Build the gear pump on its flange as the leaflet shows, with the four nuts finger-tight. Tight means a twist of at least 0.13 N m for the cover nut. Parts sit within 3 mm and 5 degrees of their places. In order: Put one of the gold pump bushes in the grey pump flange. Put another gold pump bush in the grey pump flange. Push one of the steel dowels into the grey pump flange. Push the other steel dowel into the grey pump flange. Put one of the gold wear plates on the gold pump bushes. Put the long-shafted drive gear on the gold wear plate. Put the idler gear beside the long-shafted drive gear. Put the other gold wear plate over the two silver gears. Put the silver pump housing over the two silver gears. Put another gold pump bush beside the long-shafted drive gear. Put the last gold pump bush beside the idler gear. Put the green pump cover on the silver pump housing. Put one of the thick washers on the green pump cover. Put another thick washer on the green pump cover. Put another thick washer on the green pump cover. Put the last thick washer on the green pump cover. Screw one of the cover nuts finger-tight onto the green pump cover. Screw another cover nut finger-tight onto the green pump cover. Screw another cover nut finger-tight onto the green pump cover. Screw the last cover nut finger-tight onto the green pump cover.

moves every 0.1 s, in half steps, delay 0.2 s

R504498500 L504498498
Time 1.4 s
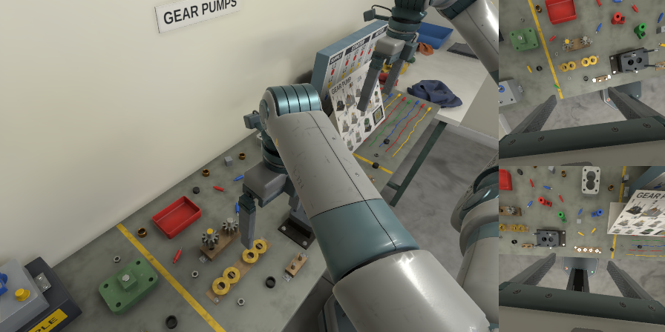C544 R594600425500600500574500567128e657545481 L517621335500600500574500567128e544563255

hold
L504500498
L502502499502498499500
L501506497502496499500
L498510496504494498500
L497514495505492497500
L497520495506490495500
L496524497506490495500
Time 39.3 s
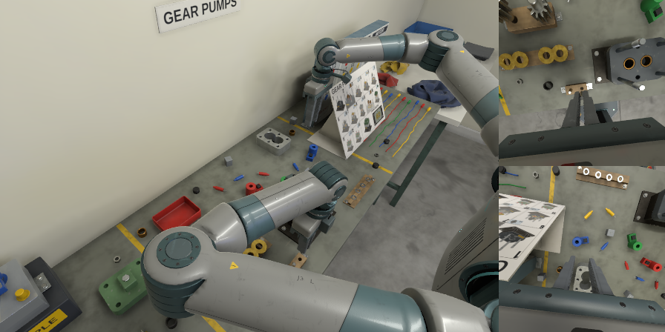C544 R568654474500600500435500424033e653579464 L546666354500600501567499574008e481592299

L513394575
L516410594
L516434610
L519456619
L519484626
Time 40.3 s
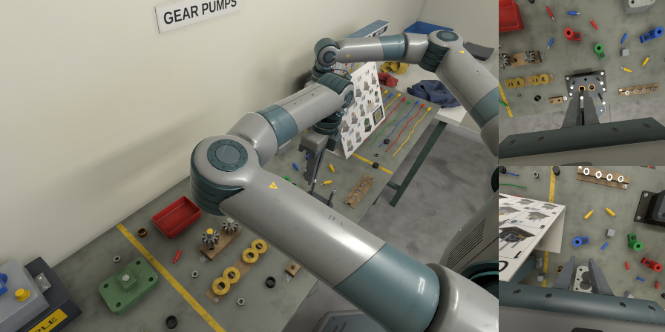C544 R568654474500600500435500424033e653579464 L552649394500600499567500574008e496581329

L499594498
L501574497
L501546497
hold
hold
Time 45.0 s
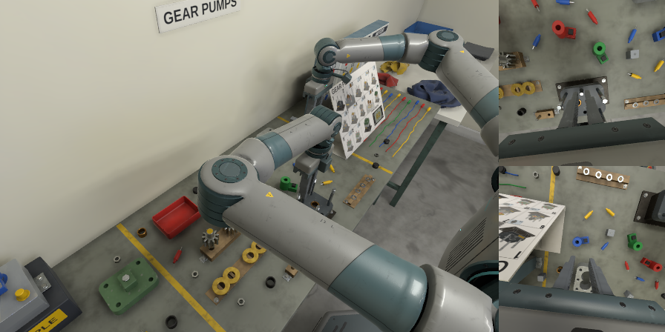C544 R568654474500600500435500424033e653579464 L552667395500600500567500574016e496592331

L498504496
L501504497
L501506497
L501510497
L501514497
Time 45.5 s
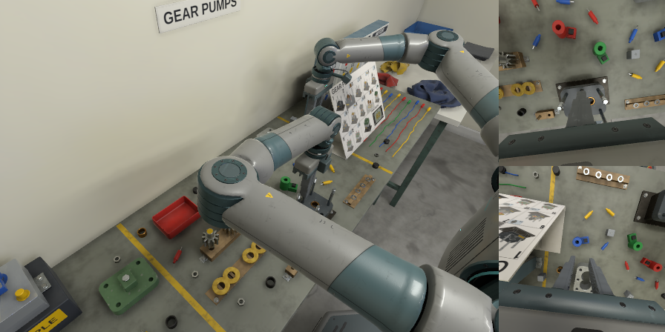C544 R568654474500600500435500424033e653579464 L551667395500600500567500574000e496592331

L501516497
L501518497
L501524497
L499530498
L499534498
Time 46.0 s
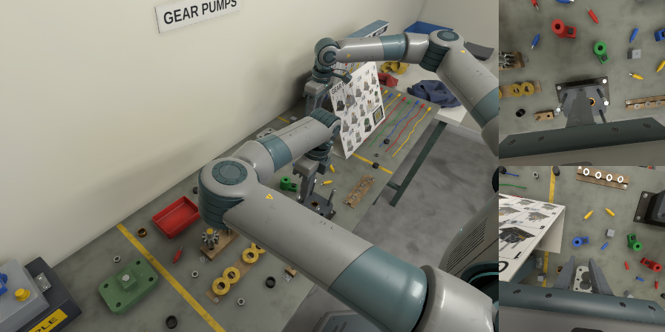C544 R568654474500600500435500424033e653579464 L552669395500600500567500574000e496594331

L500532496
L500526496
hold
hold
L500502496500500500527
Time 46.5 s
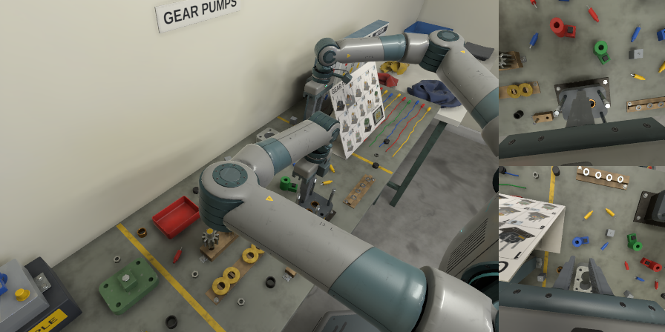C544 R568654474500600500435500424033e653579464 L551671395500600500567500574000e496595331

L500478496
L500444496
L501410497e503440496
L501392493
L499392483
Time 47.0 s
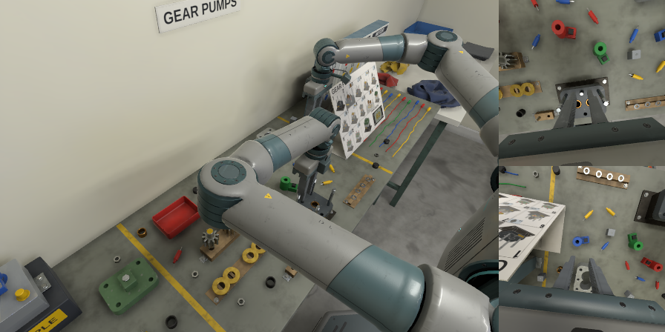C544 R568654474500600500435500424033e653579464 L551664395500600500567500574027e496590331

L490406451
L480432415
L472468385
L469500369
L468528367
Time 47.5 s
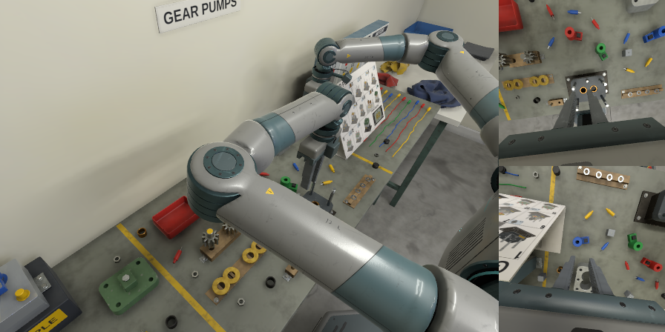C544 R568654474500600500435500424033e653579464 L548646380500600501567500574027e491579320

L470548370
L472568379
L475582386
L478598402
L483606422e482572433
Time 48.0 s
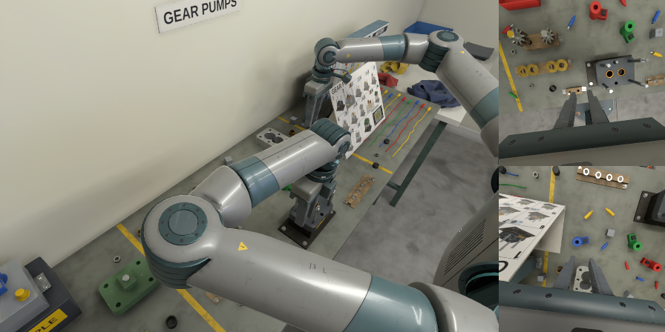C544 R568654474500600500435500424033e653579464 L542657357500600501567499574027e481587298

L490598447
L495580471
L499548487
hold
hold
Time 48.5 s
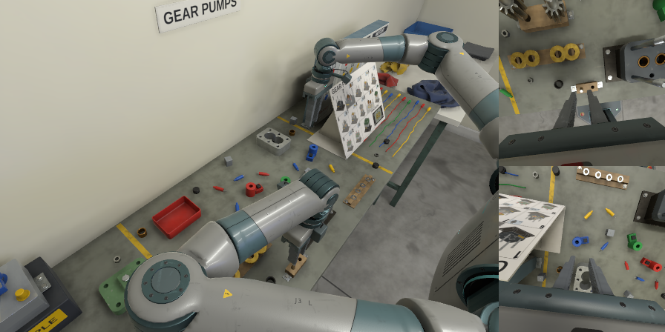C544 R568654474500600500435500424033e653580464 L539676346500600500567500574027e478600288

L501500497
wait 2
L501508497
L501520497
L501536497
L501542497
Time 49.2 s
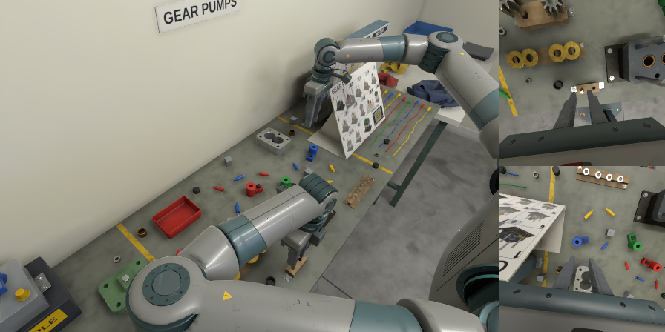C544 R568654474500600500435500424033e653580464 L539679346500600500567500574027e478602288

L501542497
L501534497
L502522499
hold
hold
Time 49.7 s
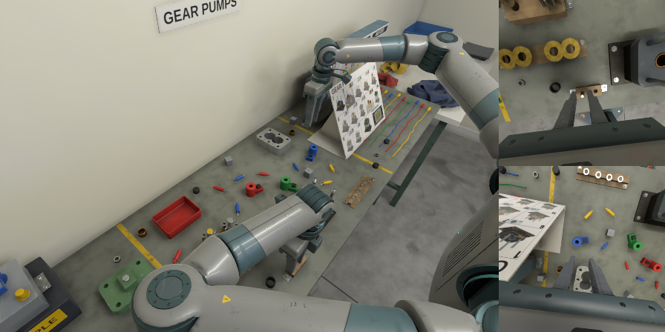C544 R568654474500600500435500424033e653580464 L539686345500600500567500574027e478608288

hold
L501498497500500500473
hold
hold
hold
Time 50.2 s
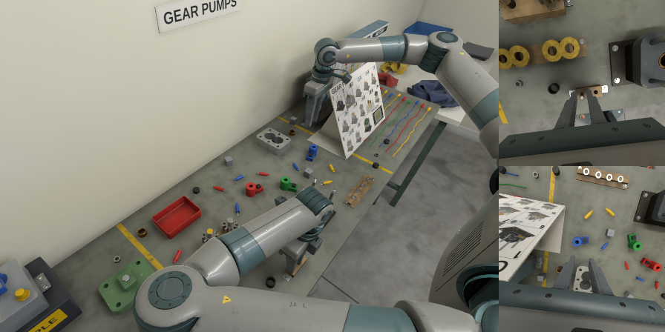C544 R568654474500600500435500424033e653580464 L539687346500600500567500574009e478608288

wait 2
L501478497
L501456497
L504428498
L508412498
L529400504e507426530
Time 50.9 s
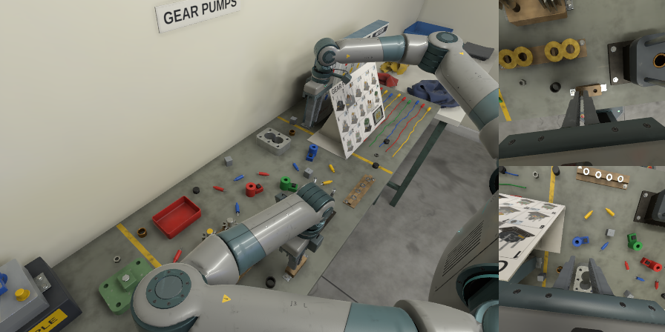C544 R568654474500600500435500424033e653580464 L540679345500600500567500574008e478604288

L552396511
L574400525
L585408540
L586420557
L581428573
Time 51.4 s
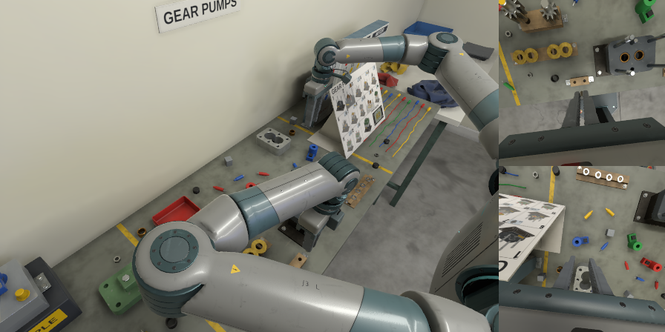C544 R568654474500600500435500424033e653580464 L550660350499600500567500574008e482587301

L567436590
L553446603
L536460614
L521480614
L508518591
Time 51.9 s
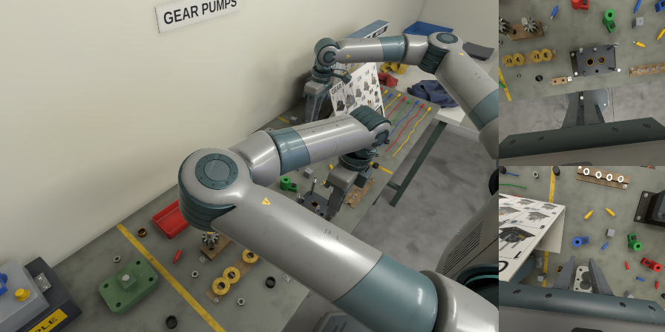C544 R568654474500600500435500424033e653580464 L564647370500600499567501574008e494577323

L500560557
L497590526
L496600506
L499590498
L501572497
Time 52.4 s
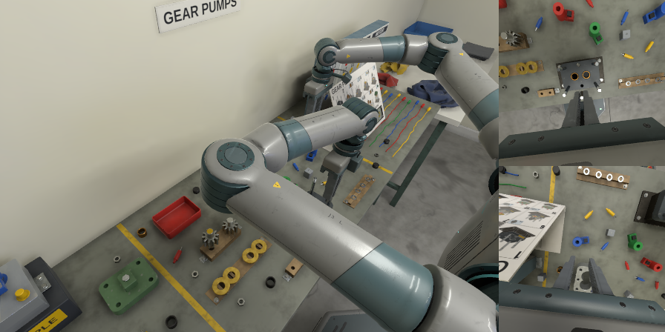C544 R568654474500600500435500424033e653580464 L565659383500600500567500574008e497586332

L501544497
L501520497
hold
hold
hold
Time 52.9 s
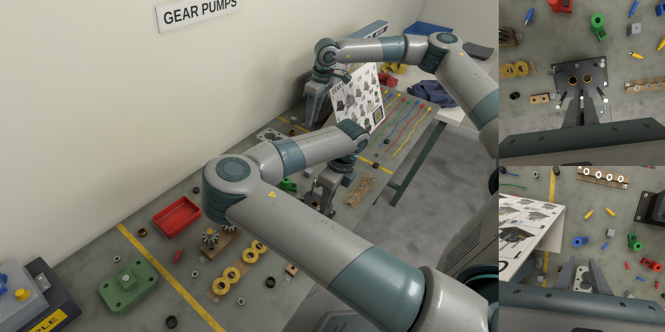C544 R568654474500600500435500424033e653580464 L565668383500600500567500574008e497593333

L501500497
L501502497
L501506497
L500508496
L500510496e500502500
L501510497
L499510498
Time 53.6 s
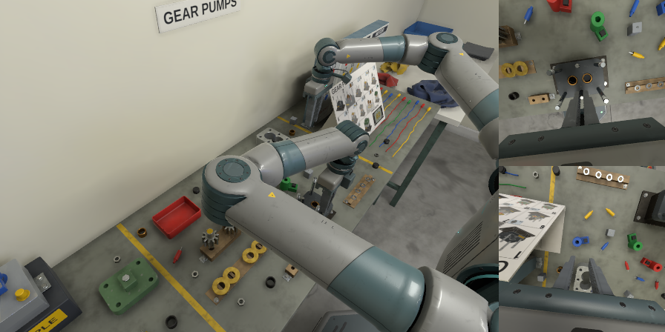C544 R568654474500600500435500424033e653580464 L565670383500600500567500574008e497594333

L499512498
L501514497
L501516497
L500516496
L500518496
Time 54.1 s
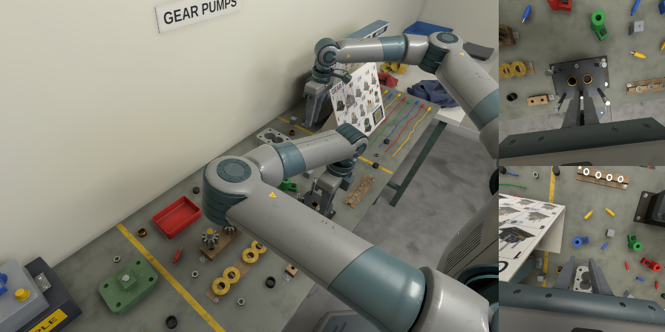C544 R568654474500600500435500424033e653580464 L565672383500600500567500574008e497594333

L501498497
hold
hold
hold
hold
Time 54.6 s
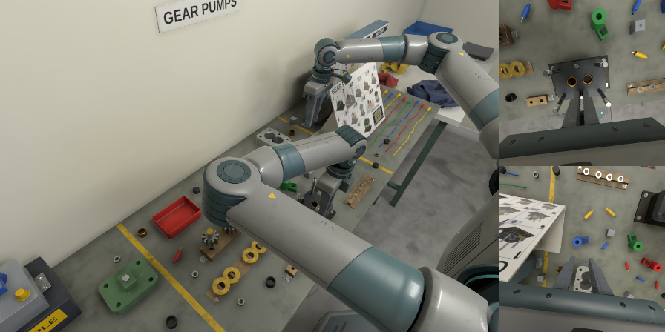C544 R568654474500600500435500424033e653580464 L565673383500600500567500574008e497595333

hold
L501498497
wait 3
L501498497500500500510
L501496497500500500508
L500494496
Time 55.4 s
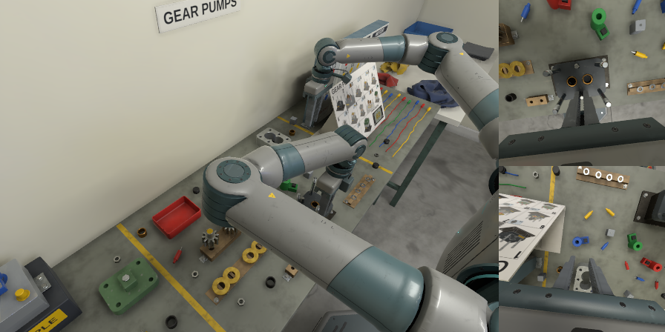C544 R568654474500600500435500424033e653580464 L565673383500600500567500574010e497595333

hold
L498496496
L499494498
L501490497
L501484497
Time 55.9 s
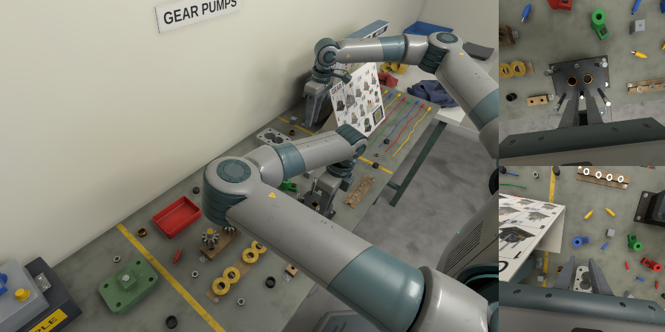C544 R568654474500600500435500424033e653580464 L565672383500600500567500574016e497594333

L500478496
L500476496
L501478497
L501484497
hold
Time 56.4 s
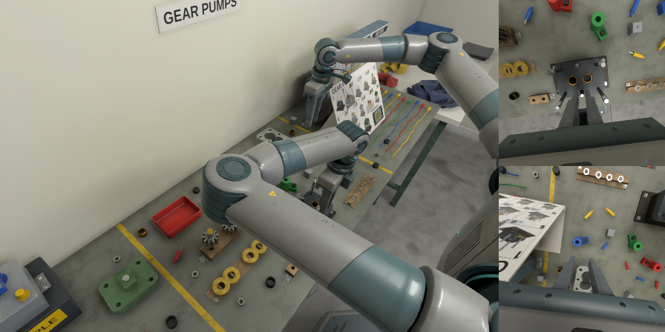C544 R568654474500600500435500424033e653580464 L565668383500600500567500574016e497592333

hold
hold
L501502497500500500484
L501504497
L501506497
L501506497
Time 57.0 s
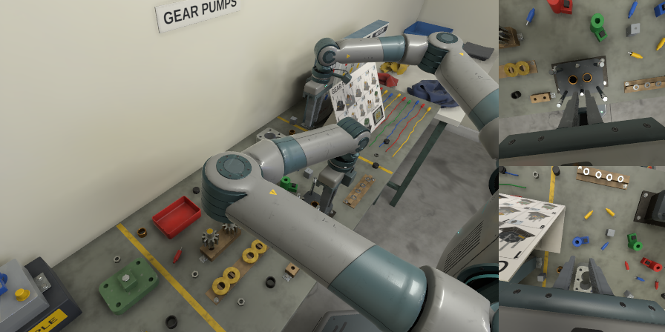C544 R568654474500600500435500424033e653580464 L565667383500600500567500574002e497591333

L501510497
L501516497
L501520497
L498524496
L498530496
